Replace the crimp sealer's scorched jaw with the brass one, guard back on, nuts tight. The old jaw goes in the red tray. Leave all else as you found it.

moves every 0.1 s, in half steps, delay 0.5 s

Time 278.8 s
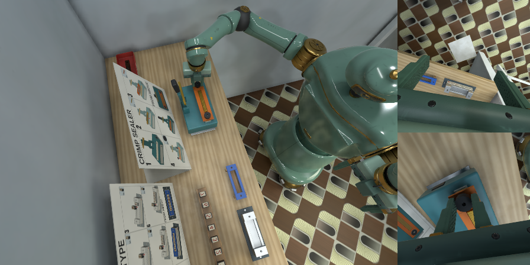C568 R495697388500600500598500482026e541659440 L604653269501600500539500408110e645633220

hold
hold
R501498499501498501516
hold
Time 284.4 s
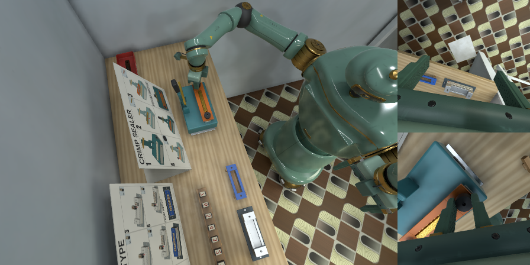C568 R495698387500600500546500589026e542655441 L604653268501600500539500408110e645633220

R506496497499612501500
R506496497499604501500
R504496499500566500500
R504496499500526500500
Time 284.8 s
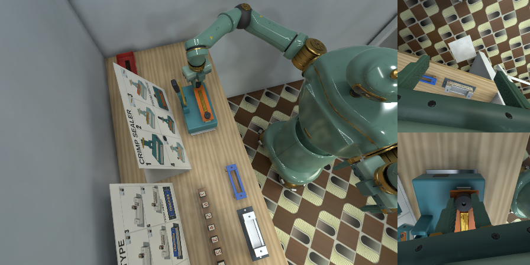C568 R495698388500600500596500527026e542656441 L604653269501600500539500408110e645633220

hold
hold
R504496499500504500514
hold
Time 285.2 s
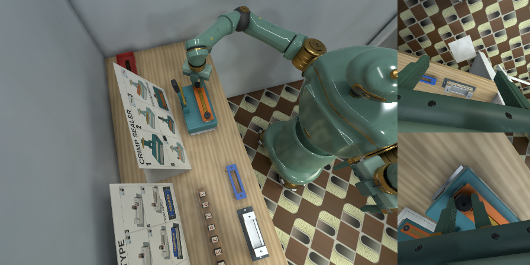C568 R495698387500600500592500461026e541659440 L604653268501600500539500408110e645633220

hold
R500500500
R500496500
R503480500
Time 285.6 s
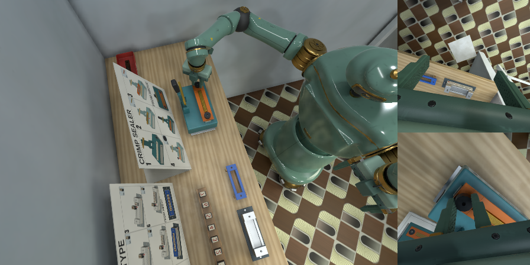C568 R495698387500600500591500459028e541659440 L604653268501600500539500408110e645633220

R507460502500496500500
R524438508500478500500
R545424513500456500530
R566436519500438500500
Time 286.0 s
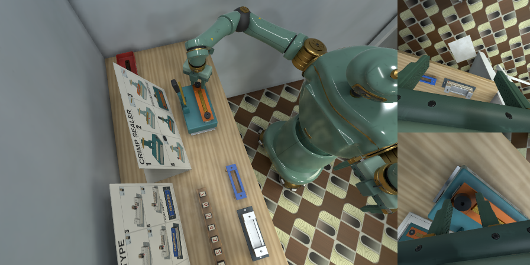C568 R495697387500600500591500458040e541659440 L604654268501600500539500408110e645633220

R574458522501428499500
R560478518500442497500
R539490510500464497500
R520496504501480499500
